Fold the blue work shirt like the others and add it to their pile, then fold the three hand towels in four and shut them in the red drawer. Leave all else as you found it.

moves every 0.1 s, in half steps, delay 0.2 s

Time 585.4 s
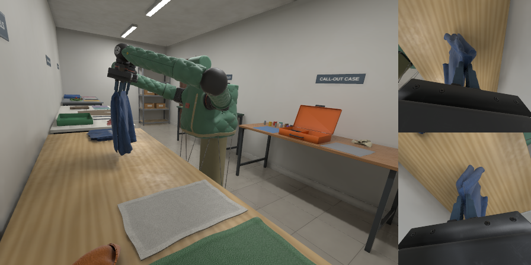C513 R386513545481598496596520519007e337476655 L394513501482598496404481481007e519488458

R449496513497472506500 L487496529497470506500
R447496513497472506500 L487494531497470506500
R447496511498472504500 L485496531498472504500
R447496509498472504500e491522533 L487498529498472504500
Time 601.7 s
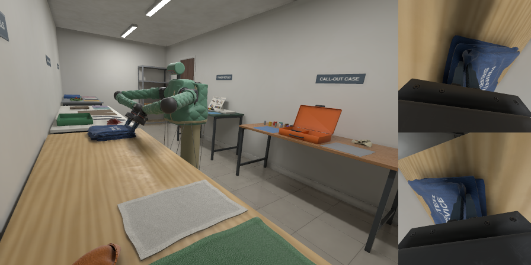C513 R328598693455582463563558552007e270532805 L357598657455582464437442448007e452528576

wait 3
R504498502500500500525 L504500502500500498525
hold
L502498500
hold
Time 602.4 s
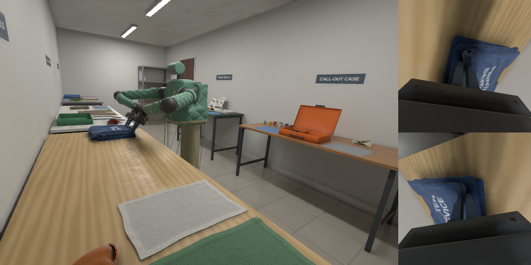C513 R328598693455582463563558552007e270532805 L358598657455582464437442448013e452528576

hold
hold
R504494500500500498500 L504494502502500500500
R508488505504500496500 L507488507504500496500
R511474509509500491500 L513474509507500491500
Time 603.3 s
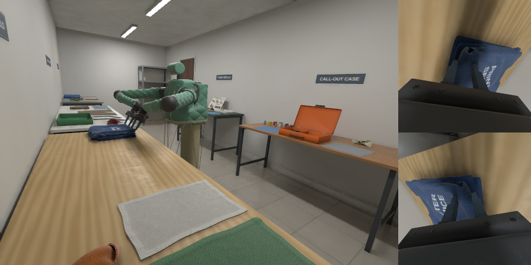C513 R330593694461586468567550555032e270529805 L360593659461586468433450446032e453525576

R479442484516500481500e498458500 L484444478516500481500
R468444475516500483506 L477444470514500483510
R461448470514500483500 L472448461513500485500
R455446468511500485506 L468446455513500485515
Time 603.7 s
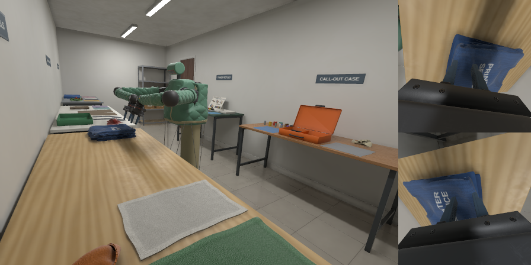C513 R329581693474594479573533560036e270519806 L359581657474594479427467440032e456515575

R455450468511500487500 L466450453511500485500
R455450468511500487505 L464448452511500485506e494478501
R455450468511502485500 L466450453511500487500e487480505
R453448467511502487505 L466448455511500487505e481482506
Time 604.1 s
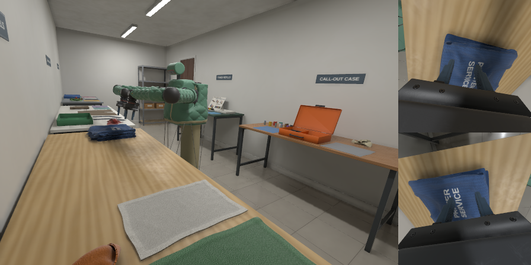C513 R319571687485598488576519563048e270514805 L352571648486598489424482438047e457510575

R455450468511500487500 L466450457509500487500
R462456472509498489500e501484466 L472458461509500489500
R474470481507500493500 L481470472507500493500
R487482489 L491480485502500496500
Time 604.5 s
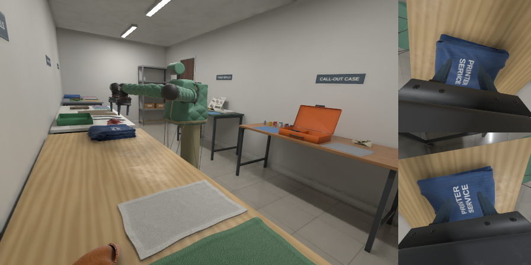C513 R309561680496600497577505563058e270509800 L344561638496600497423495437058e455505576

R496490496
R502494500500500500503
R502498502500500500503
hold
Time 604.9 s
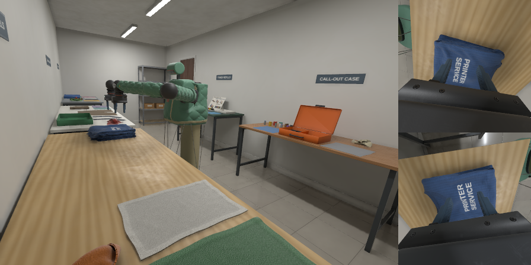C513 R305557677500600500577500563058e270507798 L341557634500600500422500437058e453503576

hold
hold
hold
B500502500
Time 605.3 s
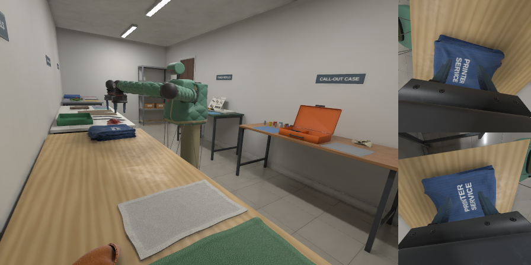C513 R305557677500600500577500563061e270507798 L341557634500600500422500437058e453503576

B501505500
B502509500
B503513501
B504518501
B504522501
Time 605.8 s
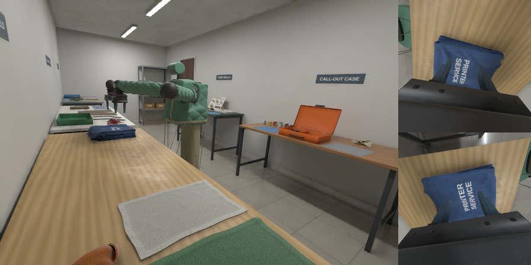C513 R306557675500600500577500563061e271507796 L342556632500600500422500437058e455503574

B505525502
B506529502
R504496500 L502496500 B507533502
B507537502
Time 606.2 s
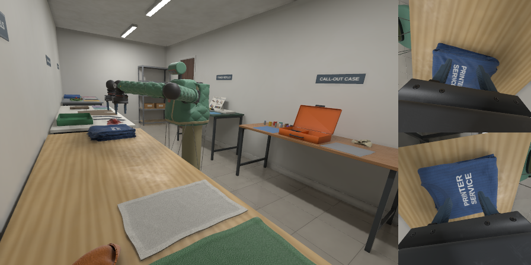C513 R311557666500600500577500564061e275507787 L347557623500600500423500437058e460503566

B508541503
B509544503
B510548503
B510550503
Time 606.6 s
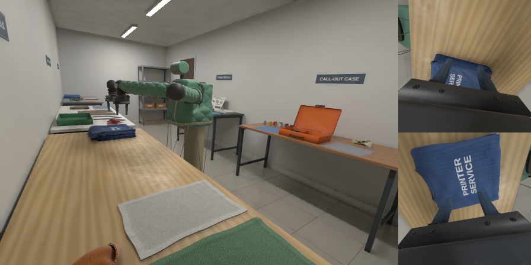C513 R319557652500600500577500564061e283507773 L355557609500600500423500436058e469503553

B511553504
B511557504
B512559504
B512560504
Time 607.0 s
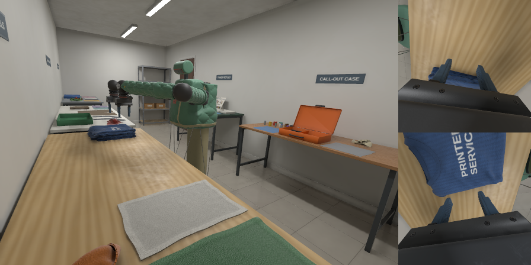C513 R331557632500600500576500565061e293507752 L367556590500600500424500435058e481503535

B513564504
B513565503
B513566504
B513567505
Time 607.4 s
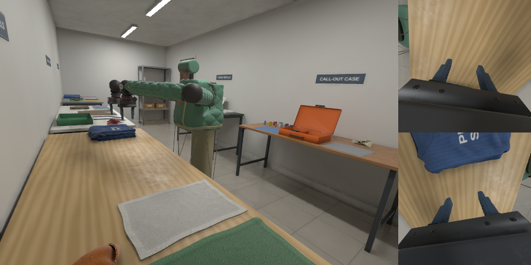C513 R346557608500600500575500566061e307507727 L383557566500600500424500435058e497503512

B514570505
B514570504
B515571504
B515571504
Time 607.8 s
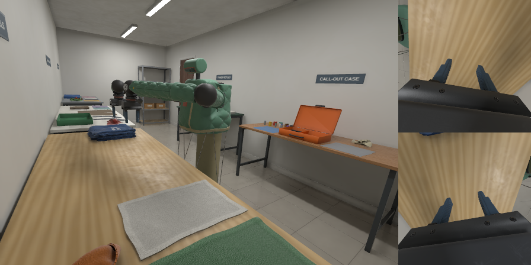C513 R360557585500600500575500566061e322507701 L398556543500600500425500434058e515503487

B514572505
B514573505
B514572505
B514571504
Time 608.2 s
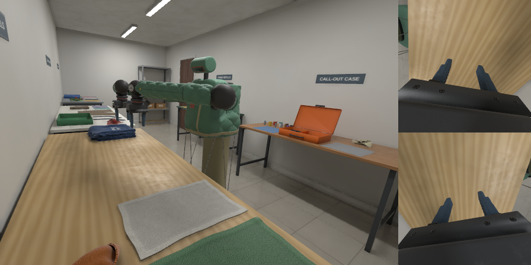C513 R380557553500600500574500568061e338507672 L418557512500600500426500433058e534503461

B514570504
B514569504
B514569505
B514566504
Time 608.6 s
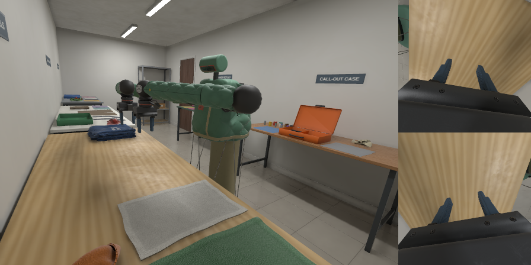C513 R398557526500600500573500568061e355507644 L437557485500600500427500432058e553503436

B513564504
B513564504
B512560504
B512558504
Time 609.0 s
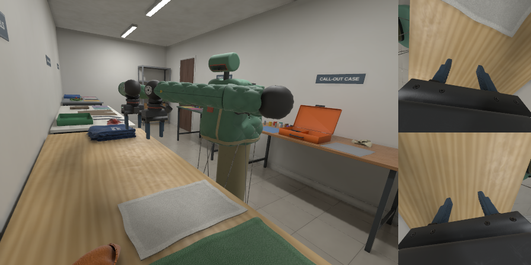C513 R414557503500600500572500569061e371507617 L453557462500600500428500431058e572503412

B511555503
B510553503
B510551503
B510549503
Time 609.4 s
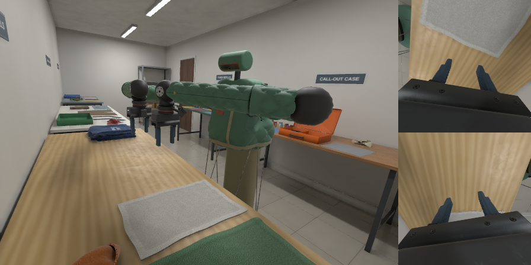C513 R431557477500600500571500570061e385507594 L471557437500600500429500430058e588503391

B509546503
B508542503
B508538502
B507534502
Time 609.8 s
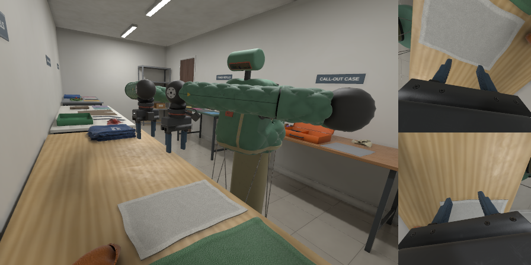C513 R444557459500600500571500571061e397507576 L484557419500600500429500429058e602503374

B506530502
B505526502
B505523501
B504519501
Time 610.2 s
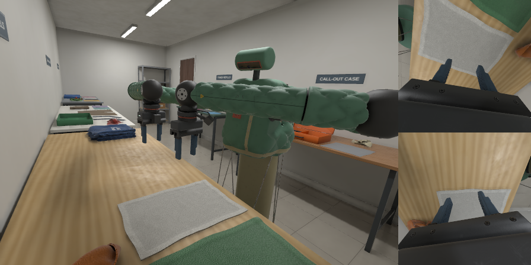C513 R454557445500600500570500571061e406507562 L494557406500600500430500429058e612503362

B503514501
B502510501
B501506500
hold
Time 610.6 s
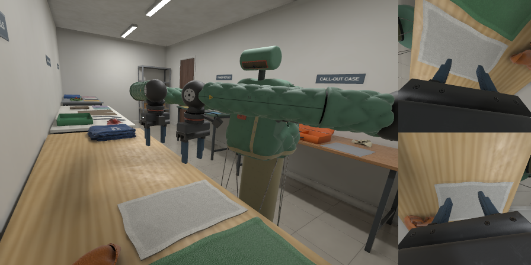C513 R459557438500600500570500572061e411507554 L500557399500600500430500429058e618503355

hold
hold
hold
hold
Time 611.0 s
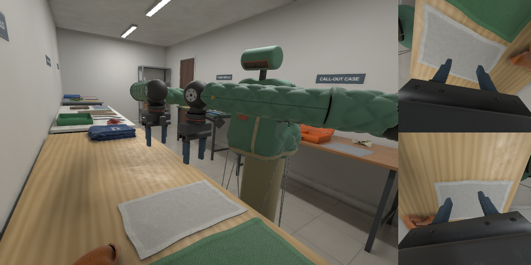C513 R460557437500600500570500572061e412507553 L501556398500600500430500429058e619503354

R506504501 L504504498
R508512501500502500500 L506512497500502500500
R512526501500504500500 L509526493500504500500
R518538500500506500497 L511540489500506500500
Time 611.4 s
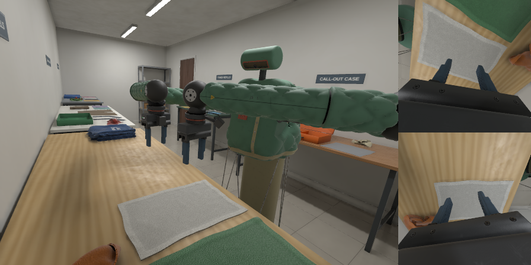C513 R460557437500600500570500572061e411507553 L501557398500600500430500429058e619504354

R524554500500510500500 L515556485500510500500
R528566499500512500500 L518566482500510500500
R530574499500512500500e502536480 L520574478500510500500e518538496
R532574499500510500500 L520576478500512500497e514538497
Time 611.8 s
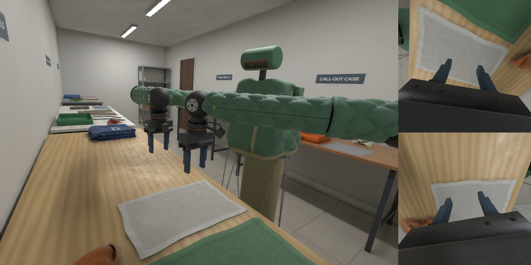C513 R463565437500600500573500568058e411512552 L502565396500600500427500432058e621508353

R532574501500510500500 L520574480500512502500e512540497
R530576501500510500500 L520576482500510502500
R524576500500510500497 L516574483500508500500
R520574500498508500497 L511576487500508500500
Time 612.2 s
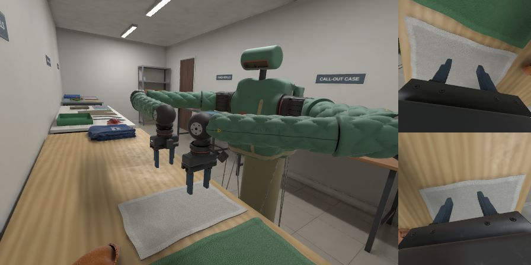C513 R469580436500600500578500563058e412518548 L506580391500600500422500438058e626516352

R514578501498506500500 L509578491500506500500e498542502
R508572503 L506572497e490534503
R506564503500502500500 L504564500
R504550502 L502550502
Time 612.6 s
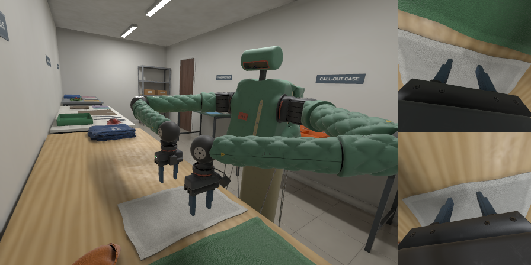C513 R474599436500600500582500557055e413528546 L509599387500600501418500443055e629524352

R502534502 L500534500
R500516500 L500518500
R500508502
L502504502
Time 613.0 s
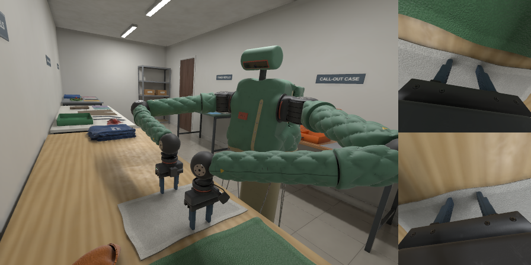C513 R474610436500600500582500557055e414534545 L509610387500600500418500443055e628529353

L502504502500502500500
hold
L502504502
R500502502500500500493 L502504502500500500492
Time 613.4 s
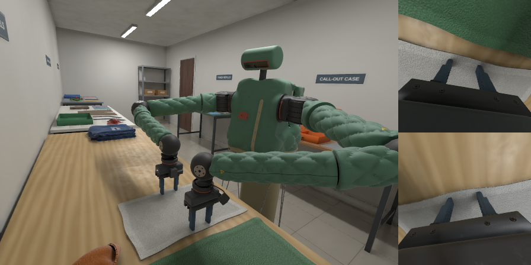C513 R474611436500600500582500557055e414534545 L509611387500600500418500443055e628529353

hold
hold
hold
hold
hold
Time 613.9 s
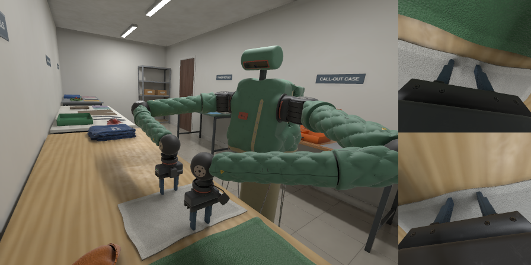C513 R474611436500600500582500557055e414534545 L509611387499600500417500444048e628529353

hold
hold
R500502502500500500492 L502504502500500500493
hold
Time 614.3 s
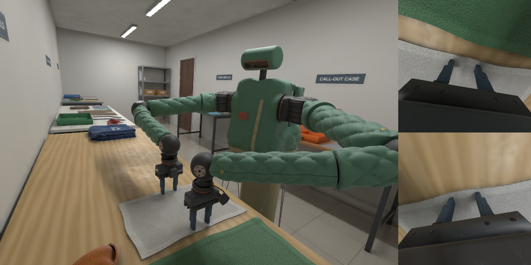C513 R474611436500600500582500557048e414534545 L509611387500600500417500444048e628529353

hold
hold
R502502502500500500493 L502504502500500500492
hold
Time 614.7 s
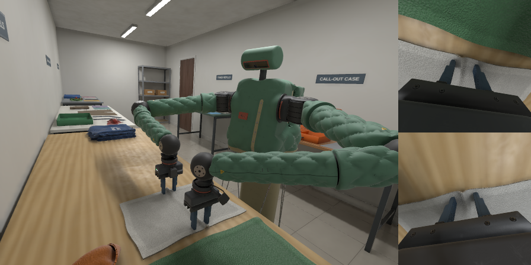C513 R474611436500600500582500557041e414534545 L509611387500600500417500444042e628529353

R500502502500500500493 L502504502500500500492
hold
R500502502500500500492 L502504502500500500493
hold
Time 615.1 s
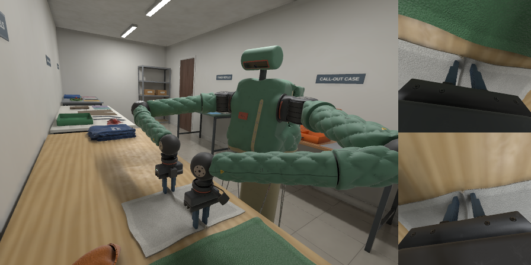C513 R474611436500600500582500557028e414534545 L509611387500600500417500444027e628529353

R502502502500500500492 L502504502500500500490
L502504502500500500490
R502502502500500500493 L502504502500500500493
R502502502500500500493 L502504502500500500493
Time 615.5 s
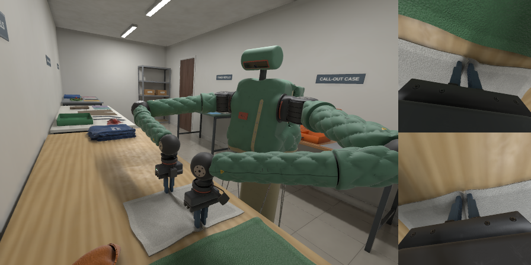C513 R474611436500600500582500557014e414534545 L509611387499600500417500444014e628529353

L502504502500500500493
L502506500500500498495
L502506500500498498495
hold
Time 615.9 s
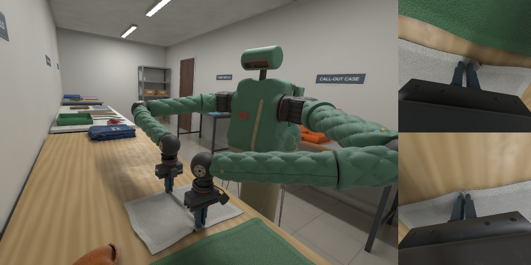C513 R474611436500600500582500557006e414534545 L509610387499600500417500444009e628529353

hold
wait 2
L502506502498500500500
hold
hold
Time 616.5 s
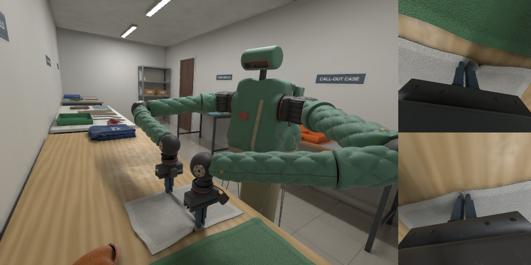C513 R474611436500600500582500557006e414534545 L509610387500600501418500443006e628529353

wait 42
R500494502e501494492 L502496500
R500480502 L502484500
R500458500500500500490 L500462500
R498438500 L498438500e496474498
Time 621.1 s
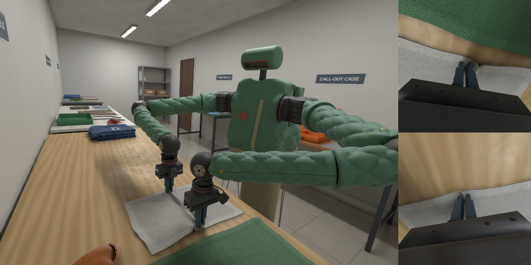C513 R474610436500600500582500557006e414534545 L509610387500600500418500443006e628529353

R498428502 L496426498e490470499
R496430500500500502500 L492428495500500502500e490470499
R490430495500500504500 L487430493
R485434491498500504500 L483432488498502504500
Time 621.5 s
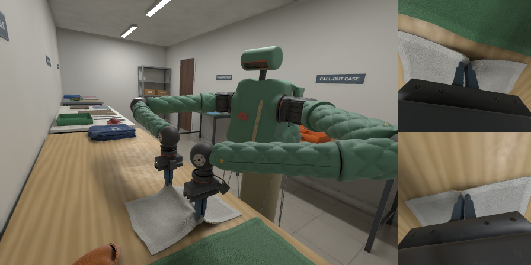C513 R474600436500600500582500557004e413528545 L508600386500600500418500443005e629524352

R477432486495502506500 L475434484495502506500
R473436483495502508500e501468492 L472434481493500507500
R472434481495500508500e501464490 L470436481493500507500
R472436481495500508500 L470436479493502507500
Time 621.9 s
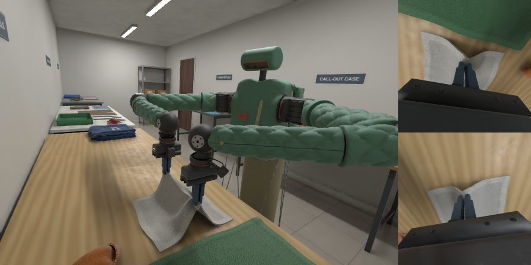C513 R470586434497600498583503556004e412522546 L504586384497600499417497444005e628518352

R470438481495502510500 L470438479495502510500
R468436481495502510500 L468434479495500510500
R472440481493500509500 L470438481493500507500
R475446486495500508500 L471444483493502507500e474480504
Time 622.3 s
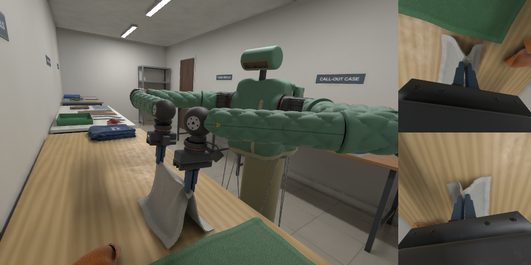C513 R464573429492600495583510555004e412514545 L498573379491599495417490445005e625512352

R479456490495500506500 L479458486e482486502
R487470493498500504500 L487470491497500506500e484490502
R494486497 Le490500501
hold
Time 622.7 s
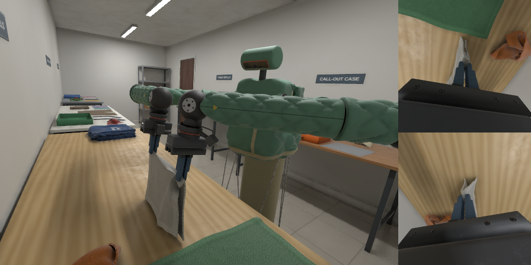C513 R458562426487599491582516555004e413508545 L492562375487599491417484446005e623507353

hold
hold
L502496502
hold
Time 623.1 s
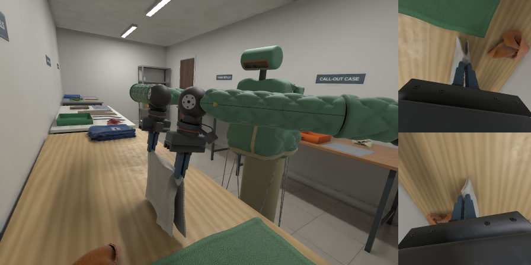C513 R457560425486599491582517555004e413508545 L491560375485598491418482446005e623506353

hold
hold
hold
hold
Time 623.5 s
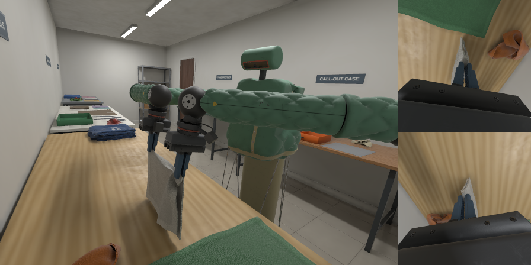C513 R457560425486599491582517555004e413508545 L491560375485598491418482446005e623506353

R504504502498500502500 L504504502
R508512505498500504500 L508512505498500502500
R515522511497500506500 L515522509495500506500
R523528516495500508500e500510496 L523528514495500508500
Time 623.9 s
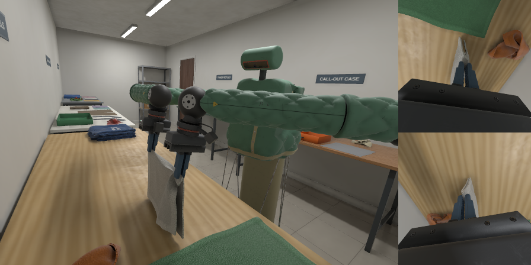C513 R457560425486599491582517555004e413508545 L491560375485598491418482446005e623507353

R530528521493500509500 L530526521495500508500
R538520526493500509500 L538520526493500509500
R540516528495500510500 L540516528493500509500
R541518530495500510500 L542520528493500509500
